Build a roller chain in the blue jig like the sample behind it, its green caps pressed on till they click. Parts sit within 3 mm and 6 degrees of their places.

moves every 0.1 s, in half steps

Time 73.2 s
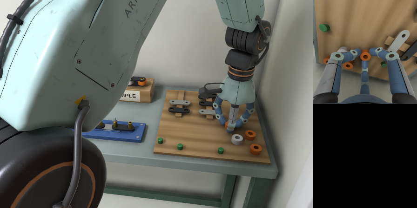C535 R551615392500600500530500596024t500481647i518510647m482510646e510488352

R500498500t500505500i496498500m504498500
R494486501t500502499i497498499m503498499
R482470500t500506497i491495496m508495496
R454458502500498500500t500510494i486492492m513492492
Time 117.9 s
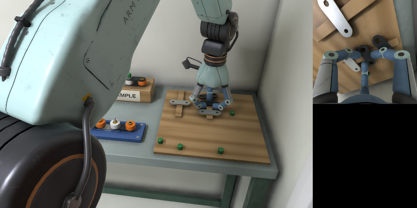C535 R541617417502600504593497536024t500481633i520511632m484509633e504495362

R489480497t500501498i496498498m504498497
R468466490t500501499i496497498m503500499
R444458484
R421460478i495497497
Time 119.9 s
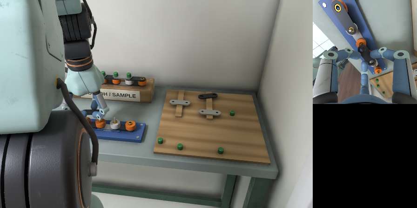C535 R457607394501600506593497538023t500481632i520511633m485507632e464471345

Rt500501500i495496497m501501500
hold
Rt500501499i495496496
R500502500501500502500
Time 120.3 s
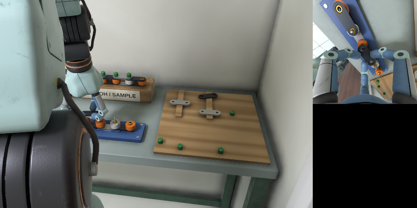C535 R456607394501600506593497538023t500480632i520511633m485507632e464471345

R499508498500504504500
R501516497502506508500
R500518500
R501514502501502502500
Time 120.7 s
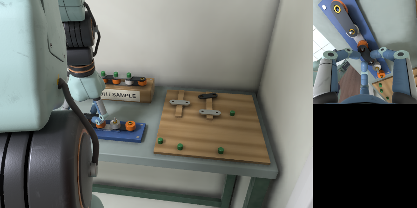C535 R456610394497600507594500535023t500480632i520511633m485507632e465472347

R500512500
R500510500
hold
hold
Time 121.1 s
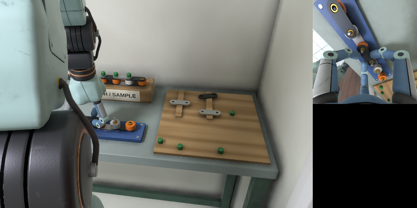C535 R456612394497600507594501535023t500480632i520511633m485507632e465473349

hold
R500500500t500501500i497498499m501501500
Rt500500501i499500500m501500500
Rt500498500i502501500m498501500
Rt500495500i504502500m496502500
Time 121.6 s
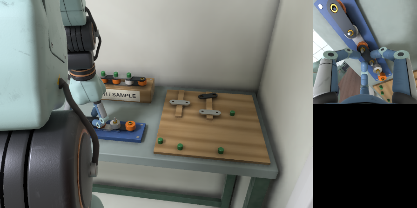C535 R456612394497600507594501535025t500479632i521511633m484508633e465473349

Rt500494500i506503500m491505500
Ri502501500m493505500
Rm496504500
Rt500499500
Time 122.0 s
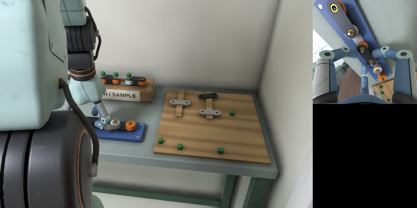C535 R456612394497600507594501535037t500474632i524513633m477513633e465473349

R505492502t500497500i501501500m498502500
R514476504500498500500
R537466514500496500500
R566464526499492498500
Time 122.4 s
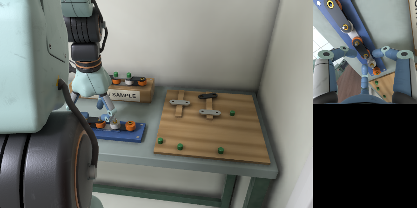C535 R462607396497600507593500537041t500472632i525514633m475514633e467471346

R588466538499490498500
R597476539499488498500
R600484540499488498500
R597490539499490498500
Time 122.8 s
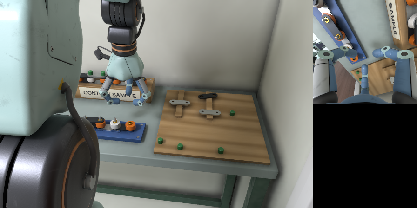C535 R483602404497600506589500545041t500472632i525514633m475514633e475472346

R598494541498490496500
R598498541500488496500
R601500542501488497500
R600504540499488498500
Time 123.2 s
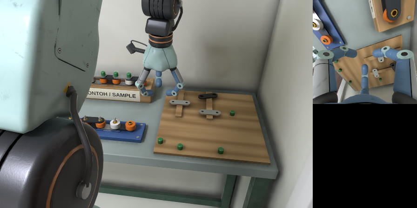C535 R505601413498600505585499552041t500471632i525514633m475514633e484477351

R597508539499490498500
R598512541501490497500
R597516539501488497500
R597522539500488496500
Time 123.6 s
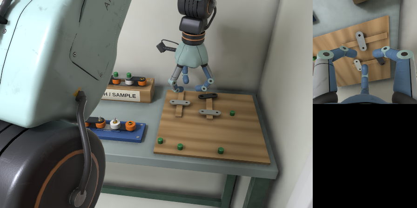C535 R527604422498600504580499560041t500471632i525514633m475514633e495486358

R589530537500490496500
R575540531501492497500
R554540521502494499500
R529534512
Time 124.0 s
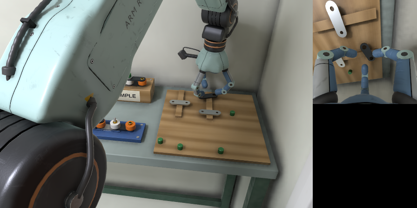C535 R542612428499600504577498564041t500471632i525514633m475514633e504499365

R509520504
hold
hold
hold
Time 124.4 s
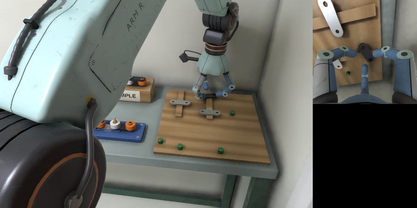C535 R542614428499600504577498564041t500471632i525514633m475514633e505500366

R498508501
R498516501
R500516500
R500510500
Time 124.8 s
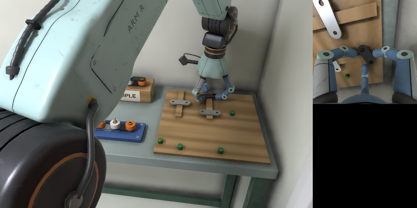C535 R542617428499600504577498564041t500471632i525514633m475514633e505502367

R500506500
R500502500
hold
Rt500506501i495498500m504497500
hold
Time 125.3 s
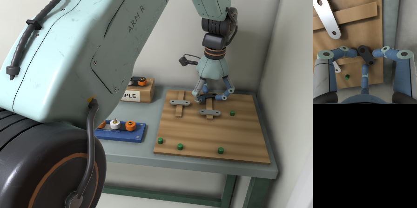C535 R542617428499600504577498564039t500473633i524514633m476514633e505502367

Rt500505500i495497500m505498500
Rt500503500i495497500m505498500
Rt500503500i495497500m505498500
Ri500500499m505497500
